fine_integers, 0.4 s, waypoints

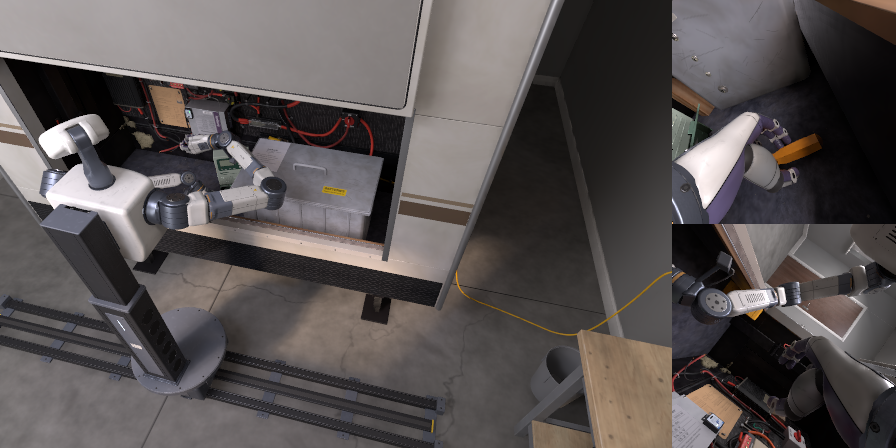R 546 -6 425, 65 74 -19, -76 62 -18, 53, tips 15 13 124, 24 81 125, 6 81 125, -10 40 66, -22 39 60. L 510 -45 17, -20 -6 -98, -30 95 0, 37, tips 15 -20 125, 24 -73 125, 6 -72 125, -10 -40 66, -21 -39 59. Base. Camera -727 -955 1536, 65 16 -74, 26 -97 2
54601,-650,42497,-8892,15544,4770,5310,1511,1280,12403,2362,8086,12519,637,8095,12483,-971,4040,6602,-2157,3949,5977,50994,-4510,1662,4418,-29018,402,3718,1528,-2001,12462,2405,-7256,12537,638,-7182,12496,-982,-4006,6561,-2138,-3942,5894,0,0,0

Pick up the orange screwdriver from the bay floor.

54623,-613,42493,-8892,15549,4771,5322,1527,1277,12400,2382,8082,12517,635,8114,12487,-972,4042,6608,-2141,3949,5987,51016,-4568,1595,4590,-28983,496,2893,1530,-2649,12381,2394,-6485,12504,641,-6872,12517,-986,-4014,6560,-2115,-3946,5910,-1,-1,1
